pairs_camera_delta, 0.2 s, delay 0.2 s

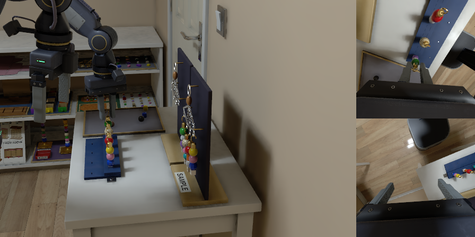R -253 -26 914, -12 92 38, 14 -36 92, 110. L -209 -12 1340, -1 92 38, -89 17 -43, 21. Base. Camera 594, 0 -92 -38

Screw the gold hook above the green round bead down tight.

R: position x=+0 y=+0 z=+0 | L: position x=+0 y=+0 z=+0 rotation rx=-0.1 ry=+0.0 rz=-0.1 grip=-21 | base forward=+0 left=+0 turn_left=+0.0
